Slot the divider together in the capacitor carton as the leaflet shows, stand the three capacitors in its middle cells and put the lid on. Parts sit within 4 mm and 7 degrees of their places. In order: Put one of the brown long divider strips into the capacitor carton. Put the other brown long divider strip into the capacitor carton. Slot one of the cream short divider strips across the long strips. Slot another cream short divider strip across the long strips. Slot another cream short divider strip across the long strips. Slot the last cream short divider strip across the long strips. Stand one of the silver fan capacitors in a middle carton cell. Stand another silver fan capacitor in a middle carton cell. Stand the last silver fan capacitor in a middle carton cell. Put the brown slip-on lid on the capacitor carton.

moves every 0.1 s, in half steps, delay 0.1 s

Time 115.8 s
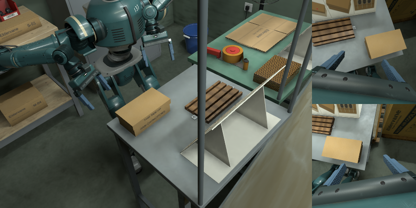C543 R422678444544587478458499409110e326641476 L482678497513587452404499473110e532597560

hold
hold
hold
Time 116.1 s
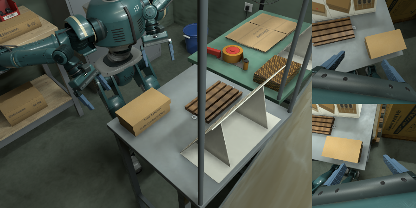C543 R422678444544587478458499409110e326641475 L482678497513587452404499473110e532597560

done
